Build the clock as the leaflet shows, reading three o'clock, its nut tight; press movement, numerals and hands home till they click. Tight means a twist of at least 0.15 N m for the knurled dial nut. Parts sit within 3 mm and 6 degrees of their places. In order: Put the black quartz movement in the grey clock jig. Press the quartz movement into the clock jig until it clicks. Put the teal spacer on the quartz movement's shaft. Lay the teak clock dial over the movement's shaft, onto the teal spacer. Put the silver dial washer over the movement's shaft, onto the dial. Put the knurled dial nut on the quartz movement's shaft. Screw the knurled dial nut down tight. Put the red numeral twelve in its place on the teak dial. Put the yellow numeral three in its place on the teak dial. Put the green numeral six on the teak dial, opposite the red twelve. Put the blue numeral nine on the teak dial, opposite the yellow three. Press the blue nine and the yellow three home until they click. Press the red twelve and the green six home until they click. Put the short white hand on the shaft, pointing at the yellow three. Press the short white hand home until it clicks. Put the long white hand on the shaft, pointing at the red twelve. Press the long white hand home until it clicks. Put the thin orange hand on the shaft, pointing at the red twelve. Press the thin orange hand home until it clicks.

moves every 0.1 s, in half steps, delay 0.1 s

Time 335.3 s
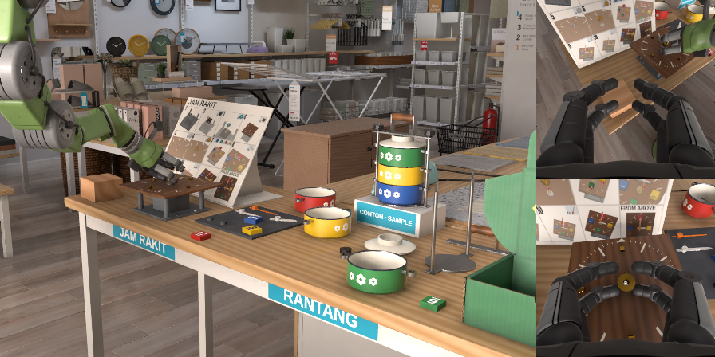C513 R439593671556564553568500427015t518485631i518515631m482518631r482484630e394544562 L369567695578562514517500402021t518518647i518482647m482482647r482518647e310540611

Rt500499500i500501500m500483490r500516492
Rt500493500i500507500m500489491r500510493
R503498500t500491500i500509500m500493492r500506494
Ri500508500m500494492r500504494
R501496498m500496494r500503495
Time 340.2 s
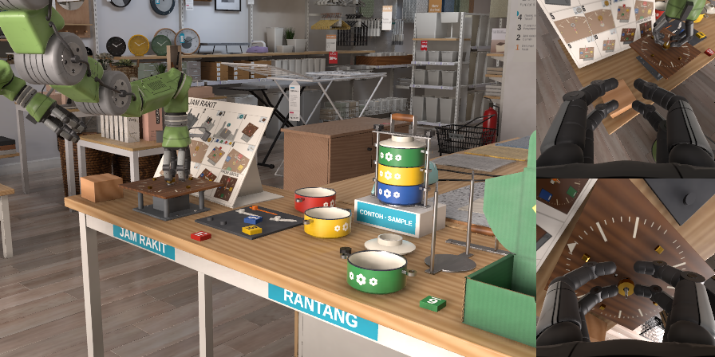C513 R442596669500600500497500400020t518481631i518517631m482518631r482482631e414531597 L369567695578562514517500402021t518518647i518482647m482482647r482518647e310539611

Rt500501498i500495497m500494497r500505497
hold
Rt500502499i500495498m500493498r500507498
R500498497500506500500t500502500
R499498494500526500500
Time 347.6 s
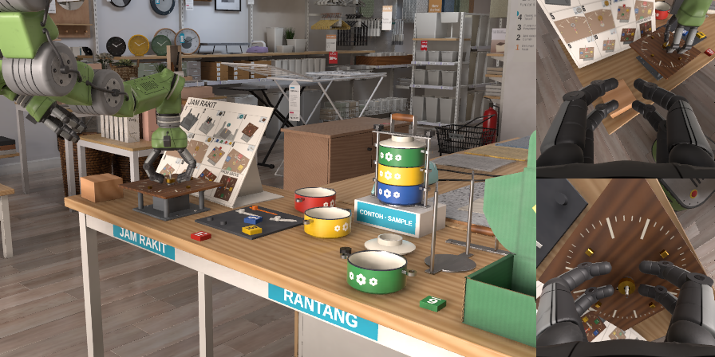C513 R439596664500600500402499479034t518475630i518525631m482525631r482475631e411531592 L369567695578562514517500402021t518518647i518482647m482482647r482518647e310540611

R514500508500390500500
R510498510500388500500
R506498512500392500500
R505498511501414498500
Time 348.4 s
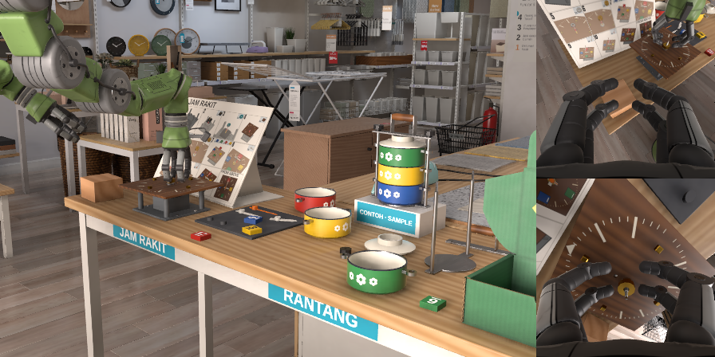C513 R442596669500600500496500400034t518475630i518525631m482525631r482475631e413530597 L369567695578562514517500402021t518518647i518482647m482482647r482518647e310540611

hold
hold
Rt500501500i500499500m500499500r500501500
Rt500506500i500495500m500495500r500505500
hold
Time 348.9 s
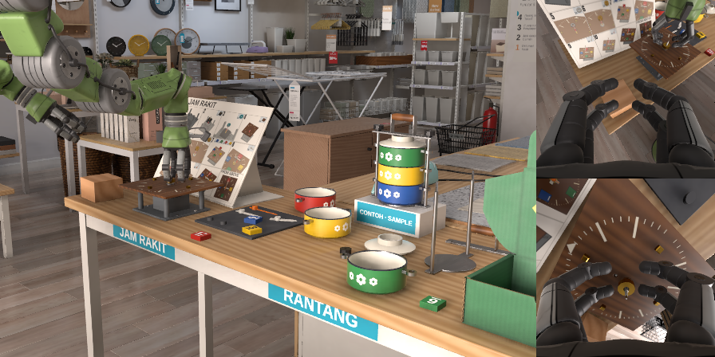C513 R442596669500600500496500400032t518476630i518524631m482525631r482475631e413530597 L369567695578562514517500402021t518518647i518482647m482482647r482518647e310540611

Ri500495500m500495500r500505500
Ri500495500m500495500r500505500
Rt500501500i500496500m500496500r500504500
Rt500502500m500500499r500503500
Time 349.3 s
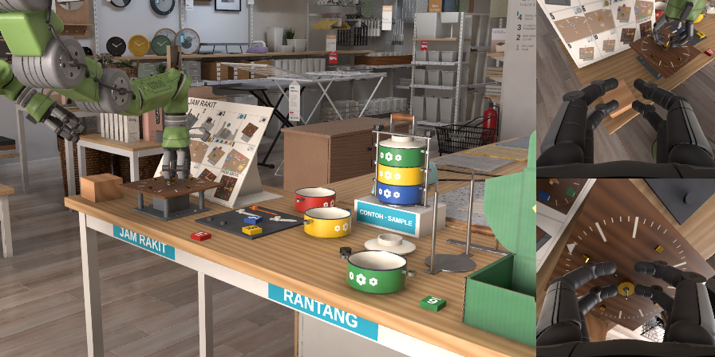C513 R442596669500600500496500400021t518481630i518518631m482519631r482481631e413530597 L369567695578562514517500402021t518518647i518482647m482482647r482518647e310540611

Rt500498500m500498499r500502499
Rt500501499i500495498m500494497r500506497
hold
Rt500503499i500495498m500493498r500506498
Ri500498499
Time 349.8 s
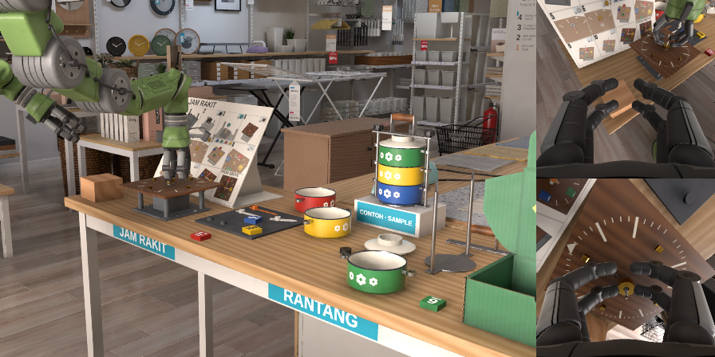C513 R442596669500600500496500400013t518483629i518512629m482519630r482482630e413530597 L369567695578562514517500402021t518518647i518482647m482482647r482518647e310540611

Rm500493498
R499500494500514500500
R499500492500538500500
R497500488500566500500t500500501i500505502m500497500r500502500
R493500485500592500500
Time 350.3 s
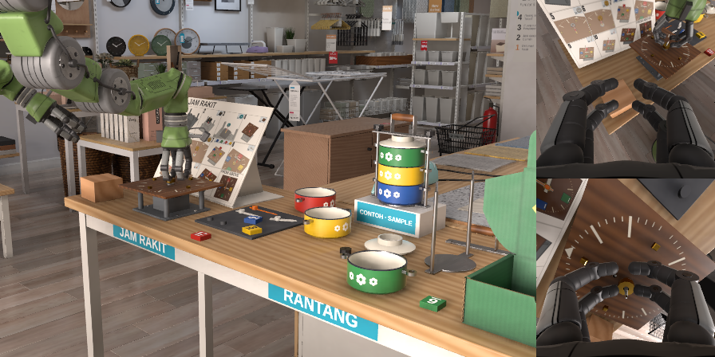C513 R442596668500600500483500401011t518484629i518511628m482518631r482483631e413530596 L369567695578562514517500402021t518518647i518482647m482482647r482518647e310540611

R492500484500606500500i500504502m500496500
R488502486500612500500t500500501r500502500
R485502489500612500500m500496499r500502499
R483502493500612500500m500495499
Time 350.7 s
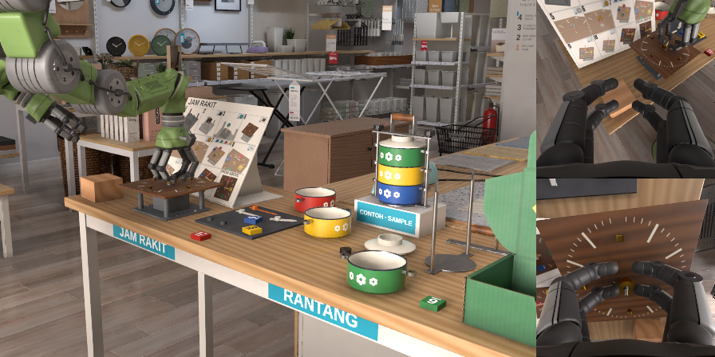C513 R440596665500600500421500439016t518484630i518516630m482518631r482483631e412530593 L369567695578562514517500402021t518518647i518482647m482482647r482518647e310540611

R482502497500612500500r500502499
R483502500499614502500m500495499
R485502504499612502500m500495499
R485502507499612502500m500494499r500503499
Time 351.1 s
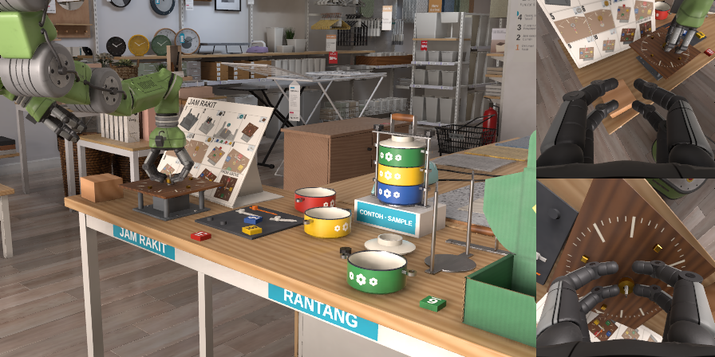C513 R437596664500600501402500518016t518484631i518516631m482518631r482483631e410529591 L369567695578562514517500402021t518518647i518482647m482482647r482518647e310540611

R489502509500612500500
R490502510500612500500
R493502513499612502500m500494498e502482518
R497504515499612502500r500504499e504484522
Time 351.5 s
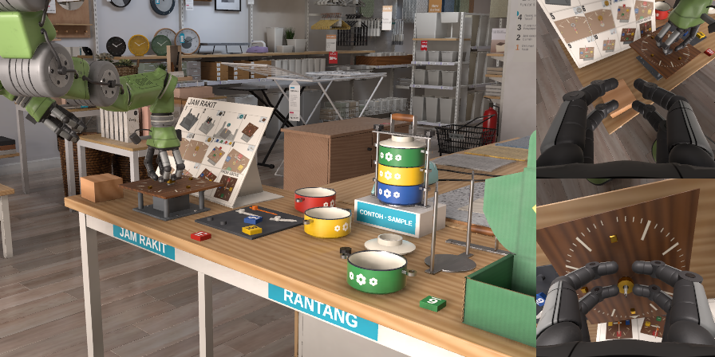C513 R433596666501600501448500585016t518484631i518516631m482517631r482483631e409525593 L369567695578562514517500402021t518518647i518482647m482482647r482518647e310540611

R501504516500612500500
R505502514500612500500r500505499
R508502513502612501500r500506499e509482519
R509504511502612501500e510492517 Le500500503
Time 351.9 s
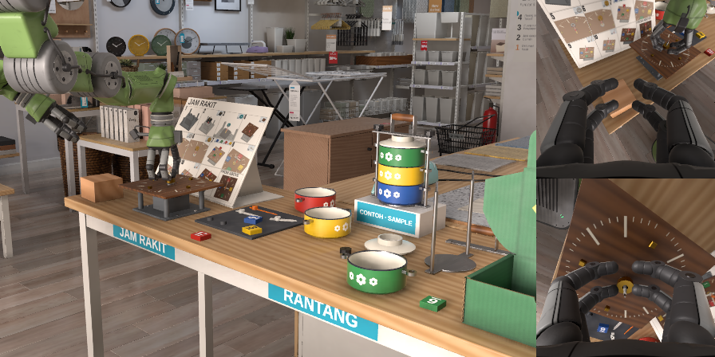C513 R433596670501600500528500596016t518484631i518516631m482516631r482482631e409521598 L369567695578562514517500402021t518518647i518482647m482482647r482518647e310540611

R513504509502612501500r500507498e510492517
R515504506500610500500
R515504503500610500500m500495497
R517504500502612501500r500508498
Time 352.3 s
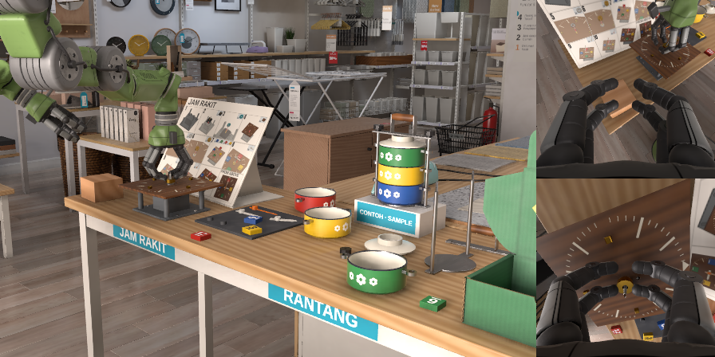C513 R436596673500600500590500544016t518484631i518516631m482516631r482482631e411518601 L369567695578562514517500402021t518518647i518482647m482482647r482518647e310540611

R520502497502612501500
R519502494500612500500r500508498
R516502492501612498500
R514502488501612498500
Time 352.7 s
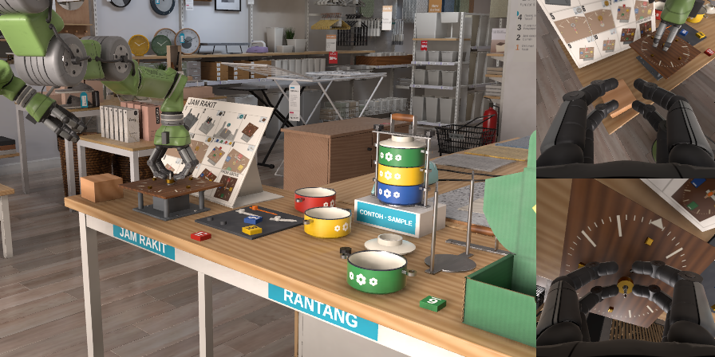C513 R439596673499600500593500462016t518484631i518516631m482517631r482482631e414513603 L369567695578562514517500402021t518518647i518482647m482482647r482518647e310540611

R512502487500596500500r500508498
R509504487500574500500m500493497r500508497
R506504492500546500500
R504502495500518500500m500492497
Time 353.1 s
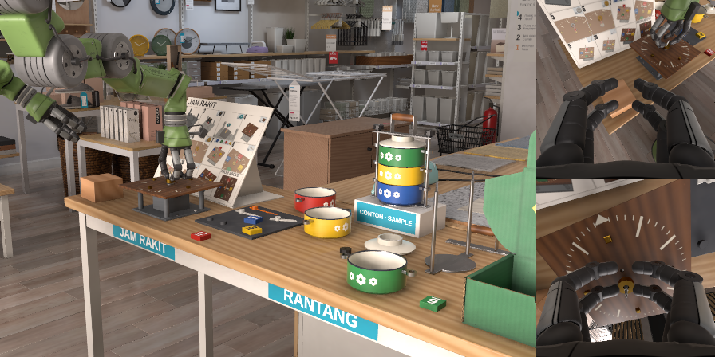C513 R441596671499600500546500411016t518484631i518516631m482518631r482483631e415512601 L369567695578562514517500402021t518518647i518482647m482482647r482518647e310540611

hold
hold
Rt500499500i500501500r500507497
Rt500494500i500507500m500498498r500501498e500508500
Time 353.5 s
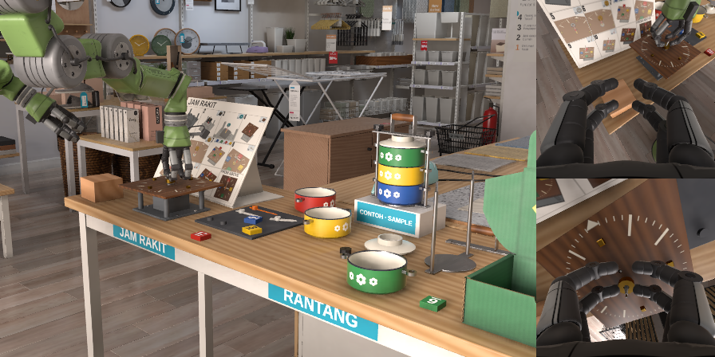C513 R441596671499600500538500408016t518484631i518516631m482518631r482483631e415512601 L369567695578562514517500402021t518518647i518482647m482482647r482518647e310540611

Rt500491500i500509500m500502498r500497498
Rm500504498r500495498
R501500498501500498500m500505499r500494499
Rm500506501r500494501e498508499 Le500498503
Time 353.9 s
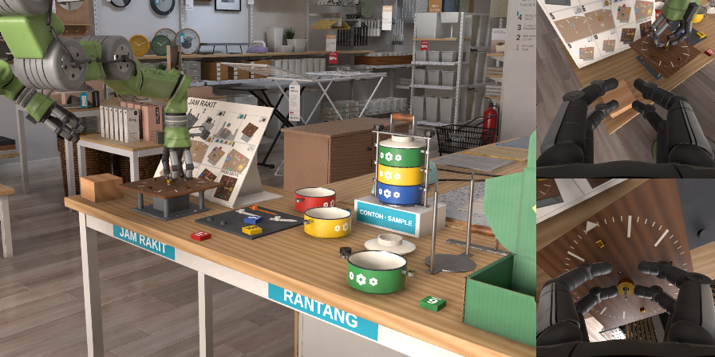C513 R442596671499600500538500408033t518475631i518524631m482520629r482480629e415513601 L369568695578562514517500402021t518518647i518482647m482482647r482518647e310541611

Rm500504502
hold
Rr500499501
Rm500501500
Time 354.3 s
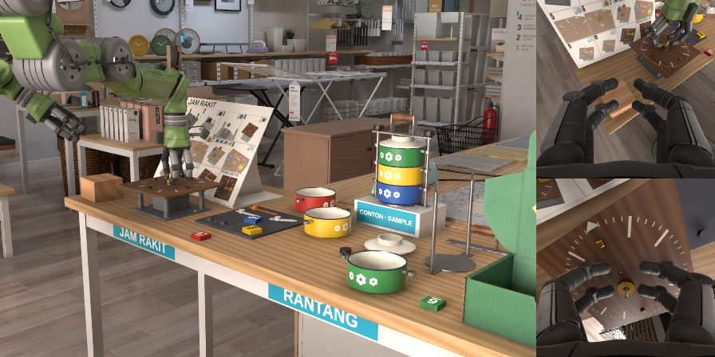C513 R442596671500600500538500408034t518475631i518525631m482524630r482476630e414514600 L369567695578562514517500402021t518518647i518482647m482482647r482518647e310540611

Re500506503 Le500498503
R500498500500486500500
R497498500500462500500
R494498505500434500500
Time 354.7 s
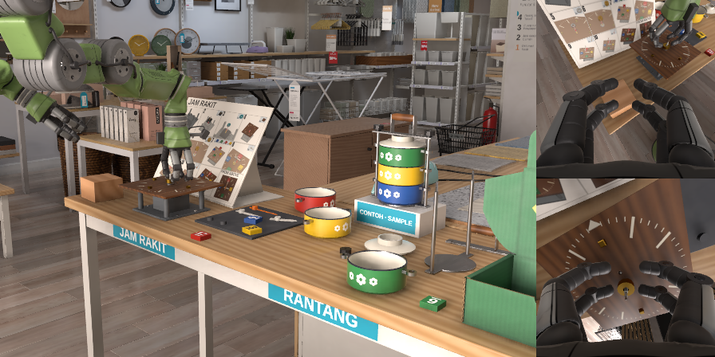C513 R442596671500600500546500411034t518475631i518525631m482525630r482475631e414515600 L369567695578562514517500402021t518518647i518482647m482482647r482518647e310540611

R490498507500408500500
R487496508500392500500
R485498504500390500500
R484500501500390500500
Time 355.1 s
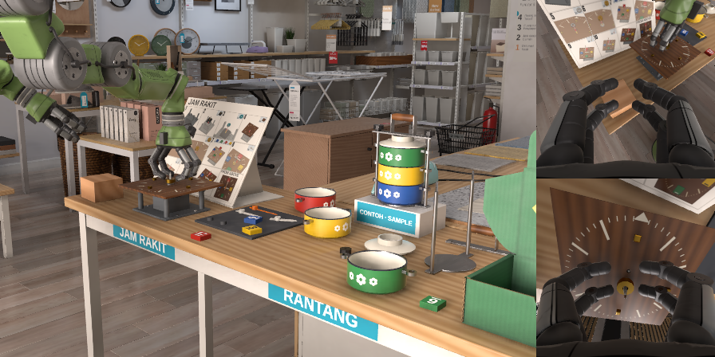C513 R439596673500600500592500462034t518475631i518525631m482525630r482475631e414516602 L369567695578562514517500402021t518518647i518482647m482482647r482518647e310540611

R482500497500388500500
R482498494502388501500
R484498491502390501500
R487500488500390500500
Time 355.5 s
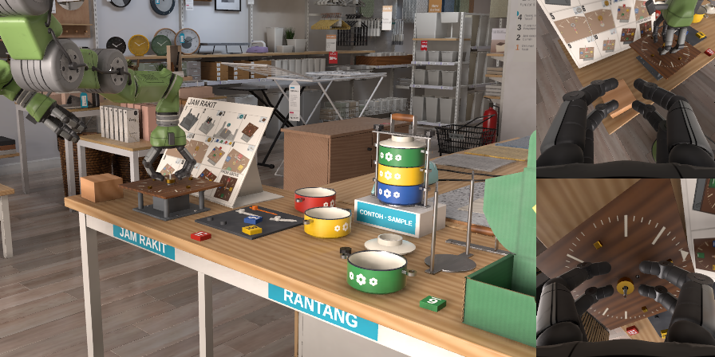C513 R436596673500600500590500543034t518475631i518525631m482525630r482475631e411520601 L369567695578562514517500402021t518518647i518482647m482482647r482518647e310540611

R488498486500388500500
R492498484500388500500
R494500481500388500500
R497500480500388500500
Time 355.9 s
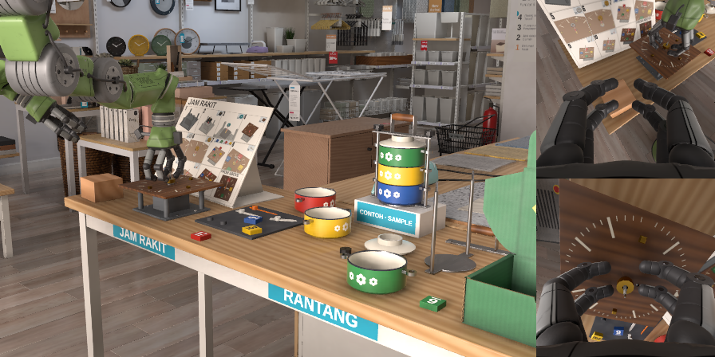C513 R433596670500600500528500596034t518475631i518525631m482525630r482475631e410524597 L369567695578562514517500402021t518518647i518482647m482482647r482518647e310540611

R501498481500390500500
R506498482500390500500
R508500481500388500500
R511500485500388500500
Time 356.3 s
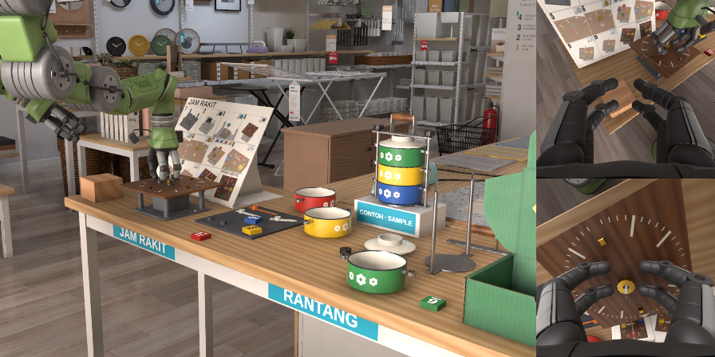C513 R434596667500600501448500585034t518475631i518525631m482525630r482475631e409529593 L369567695578562514517500402021t518518647i518482647m482482647r482518647e310540611

R512498487498388499500
R514498491500388500500
R516498495500388500500
R517500497500388500500
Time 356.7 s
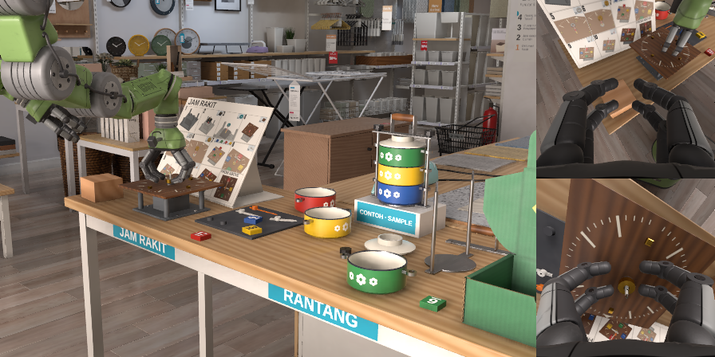C513 R437596664500600500402500518034t518475631i518525631m482525630r482475631e410532592 L369567695578562514517500402021t518518647i518482647m482482647r482518647e310540611

R517498500500390500500
R515498503500390500500
R513498507501388498500
R510498510501388498500
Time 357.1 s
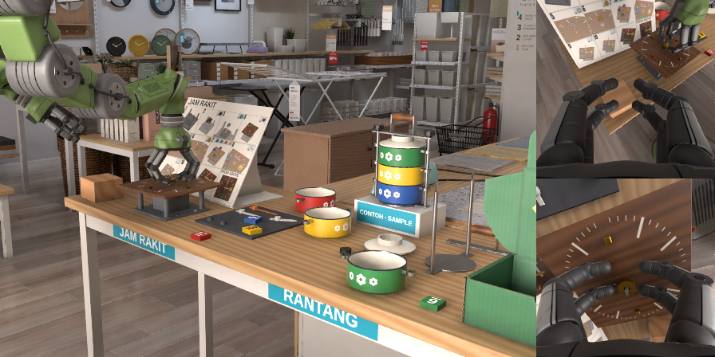C513 R440596665500600500421500439034t518475631i518525631m482525630r482475631e412533593 L369567695578562514517500402021t518518647i518482647m482482647r482518647e310540611

R509498511500390500500
R506498512500404500500
R504498508501426498500
R500498503503454500500
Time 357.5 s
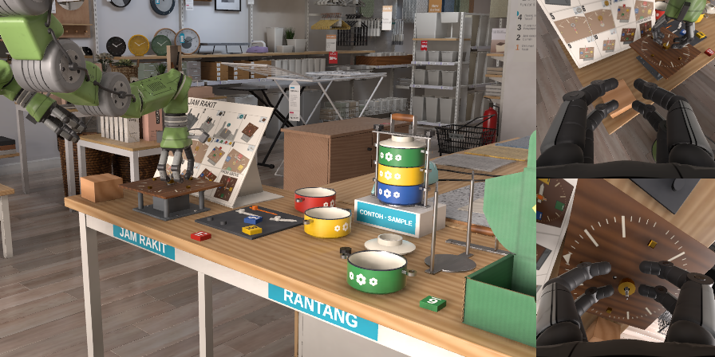C513 R442596668500600499484499401034t518475631i518525631m482525630r482475631e413532596 L369567695578562514517500402021t518518647i518482647m482482647r482518647e310540611

R498498499502480501500
L500498497
hold
Rt500501500i500499500
Rt500506500i500495500m500495500r500505500
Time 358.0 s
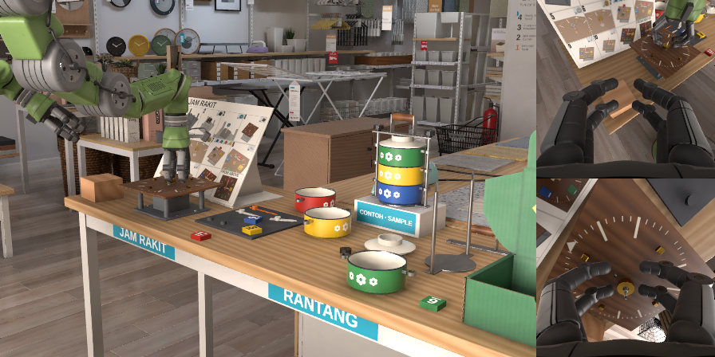C513 R442596669500600500499500400034t518475631i518525631m482525630r482475631e413532597 L369567695578562514517500402021t518518647i518482647m482482647r482518647e310540611

hold
Ri500495500m500495500r500505500
Rt500502500i500495500m500495500r500505500
Rt500502500i500496500m500495500r500504500
